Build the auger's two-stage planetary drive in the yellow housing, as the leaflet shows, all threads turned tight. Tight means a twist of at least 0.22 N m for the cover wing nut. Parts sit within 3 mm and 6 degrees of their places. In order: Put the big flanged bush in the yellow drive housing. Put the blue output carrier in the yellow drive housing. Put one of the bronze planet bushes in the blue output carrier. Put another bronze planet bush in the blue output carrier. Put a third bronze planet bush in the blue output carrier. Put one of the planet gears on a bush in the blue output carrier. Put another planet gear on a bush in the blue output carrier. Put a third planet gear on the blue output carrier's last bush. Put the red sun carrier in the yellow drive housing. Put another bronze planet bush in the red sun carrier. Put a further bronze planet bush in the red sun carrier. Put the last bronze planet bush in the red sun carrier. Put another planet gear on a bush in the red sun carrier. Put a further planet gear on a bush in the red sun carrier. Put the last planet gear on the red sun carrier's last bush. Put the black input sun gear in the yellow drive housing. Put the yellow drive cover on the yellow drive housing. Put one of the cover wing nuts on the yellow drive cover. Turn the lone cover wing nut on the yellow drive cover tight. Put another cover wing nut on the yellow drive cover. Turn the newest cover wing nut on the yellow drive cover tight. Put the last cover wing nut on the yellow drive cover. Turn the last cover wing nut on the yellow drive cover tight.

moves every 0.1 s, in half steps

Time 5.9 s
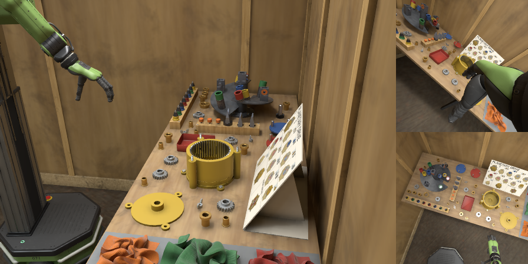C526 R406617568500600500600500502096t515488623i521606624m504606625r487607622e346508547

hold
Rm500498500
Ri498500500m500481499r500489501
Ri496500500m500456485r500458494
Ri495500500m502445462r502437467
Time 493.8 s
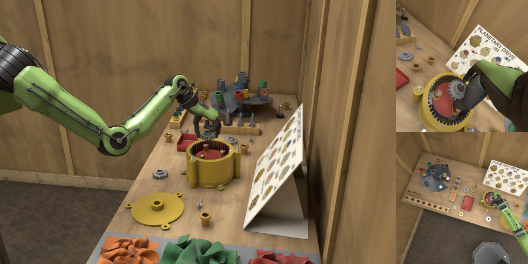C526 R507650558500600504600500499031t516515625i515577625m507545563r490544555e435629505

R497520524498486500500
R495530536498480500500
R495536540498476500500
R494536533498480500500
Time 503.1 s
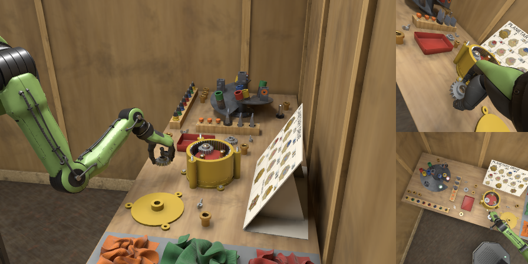C526 R466672556497600505596501529031t515515624i514578625m506544567r490542558e406648487

R536398472494528499500
R537404464494530499500
R548432454494534499500m500501498r500501499
R560460443492536497500
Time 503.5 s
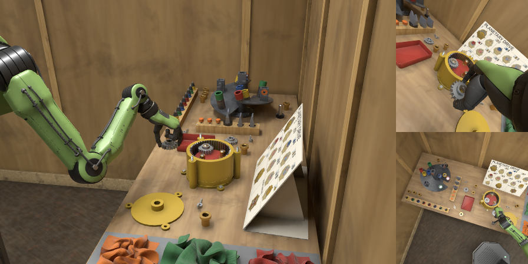C526 R474654549499600502600501507031t515515624i514578625m507544564r490543556e419641489

R567478434493536495500
R569482432493536493500
R563482433493534493500
R556480439495530491500
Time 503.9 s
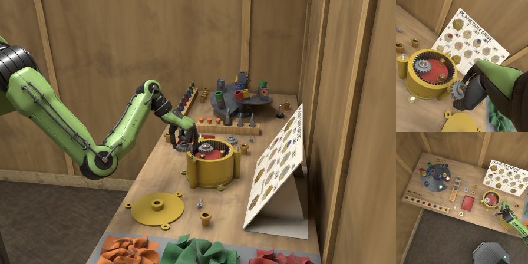C526 R488650535502600496598497481032t515515624i514578625m506545563r490543556e429634483

R543482451497524494500
R529486465497516496500
R512492481498508498500
hold
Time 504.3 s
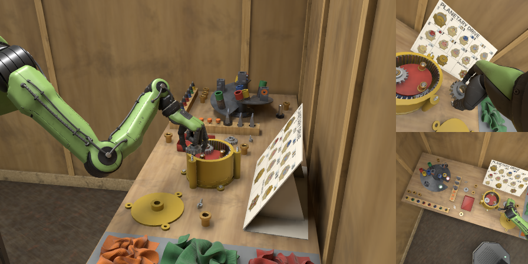C526 R495647528505600494595493469032t515515624i514578625m506545563r490543556e433630480

hold
hold
B500500501
R500498500 B500500511
B500500527
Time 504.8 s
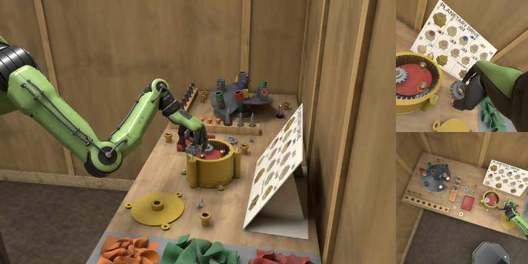C526 R495647529505600494595493470032t515515624i514578625m506545563r490543556e433630480

B500500541
B500500541
R498496504 B500500528
R498496500 B498500514
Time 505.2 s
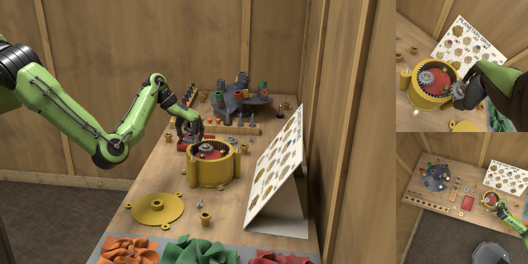C526 R492647547506600494598493480032t515515624i514578625m506545563r490543556e435630492

R501498496 B489500515
B477499530
R496496499 B465499548
B458498560
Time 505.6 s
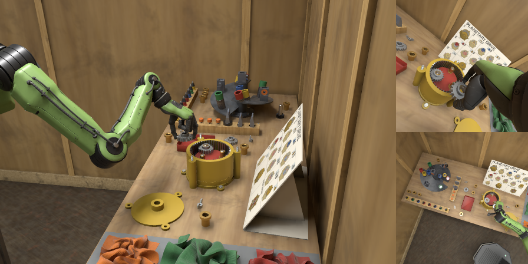C526 R484648552506600495599493488032t515515624i514578625m506545563r490543556e432630493

B453497567
R498498500 B452497569
B456497561
B463498551
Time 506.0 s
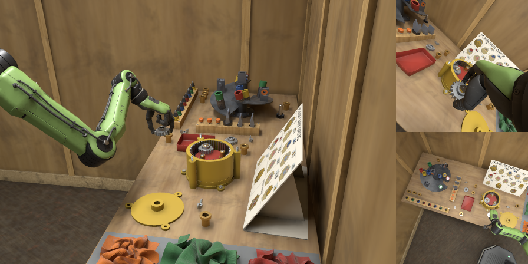C526 R463647563507600497599493508032t515515624i514578625m506545563r490543556e424630495

B474499536
R502500502 B486499519
hold
R504502502
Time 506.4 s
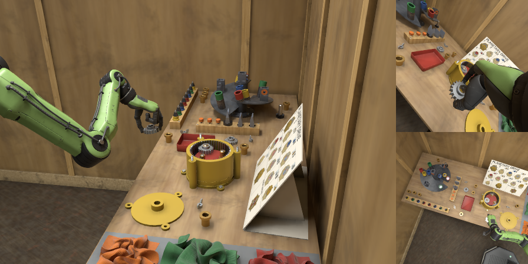C526 R455647566508600497599493515032t515515624i514578625m506545563r490543556e421630495

hold
hold
hold
hold
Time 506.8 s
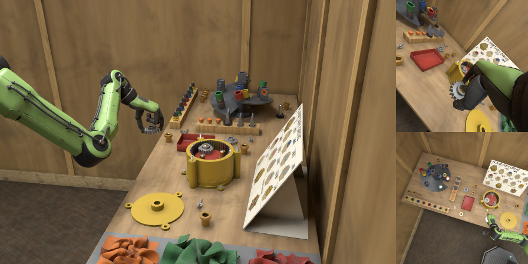C526 R456647566508600497599493515032t515515624i514578625m506545563r490543556e421630495

hold
R510500497500506500500 B500500500
R523502491502514500500
R538504485502524500500
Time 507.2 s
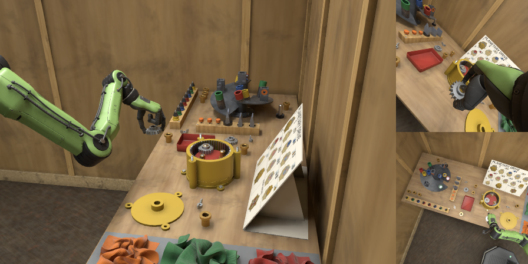C526 R458648565507600497599493510032t515515624i514578625m506545563r490543556e422629495

R549506480502530500500
R556506475502536498500
R560506469502538498500
R559504467502538496500t500524495
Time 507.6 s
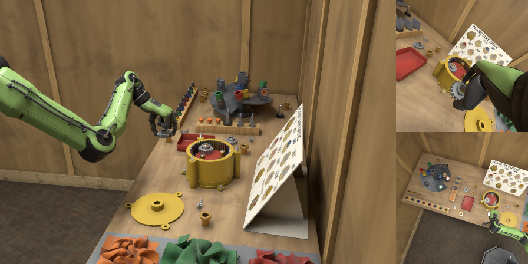C526 R469650560507600497599493485032t515515624i514578625m506545563r490543556e425626496

R557504463504538497500
R555502461503538494500
R554500458503538494500
R552498456503538494500
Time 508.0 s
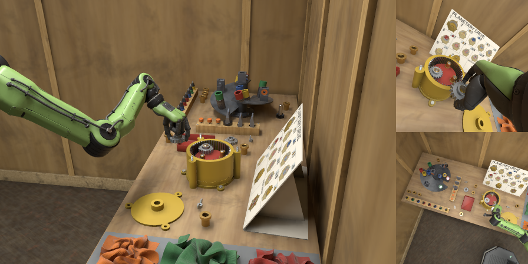C526 R482651553508600497590491458032t513515624i514578625m506545563r490543556e429621496

R550498456503536494500
R546496455503534492500
R540496459503532492500
R528496467503524494500
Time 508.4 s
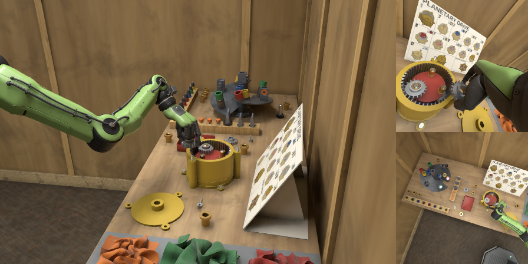C526 R492651544512599497576489436032t513515624i514578625m506545563r490543556e432618496

R519496476501516496500
R508496487500508498500
Rt503524495
hold
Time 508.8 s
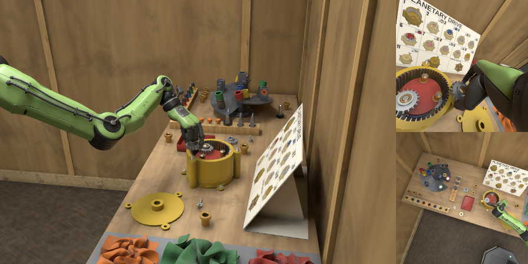C526 R495650541514599497571488431032t513515624i514578625m506545563r490543556e433616496

hold
hold
R509508509504498502500
R522520521507498505500
